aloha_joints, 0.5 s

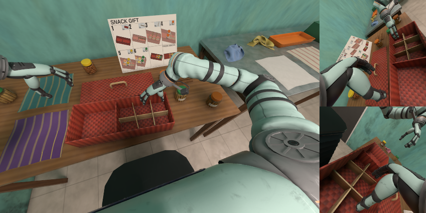R joints 55 58 -46 121 109 -74 1, 397 -89 133, -2 4 -100, 8 100 4, 76, tips 12 -5 105, 18 83 106, 3 84 106. L joints 51 72 -19 118 121 -92 25, 451 221 252, 0 0 -100, -57 82 0, 56, tips 13 -5 104, 18 -74 106, 3 -73 105. Torso joints 234. Base. Head -17 52. Camera 133 -21 542, 48 -18 -86, -29 -96 4
[0.883, 1.255, -0.325, 2.065, 2.103, -1.602, 0.429, 0.69, 0.013, -0.005, 0.104, 0.018, -0.074, 0.106, 0.003, -0.073, 0.105, 0.964, 1.007, -0.800, 2.112, 1.908, -1.293, 0.024, 0.94, 0.012, -0.005, 0.105, 0.018, 0.083, 0.106, 0.003, 0.084, 0.106, 0.234, 0.000, 0.000, 0.000, -0.300, 0.902]

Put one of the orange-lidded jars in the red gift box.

[0.883, 1.256, -0.324, 2.066, 2.104, -1.602, 0.429, 0.69, 0.013, -0.006, 0.104, 0.018, -0.074, 0.105, 0.003, -0.074, 0.105, 1.011, 1.010, -0.744, 1.811, 2.073, -1.388, -0.173, 0.94, 0.012, -0.005, 0.105, 0.018, 0.084, 0.106, 0.003, 0.084, 0.105, 0.234, 0.000, 0.000, 0.000, -0.299, 0.902]
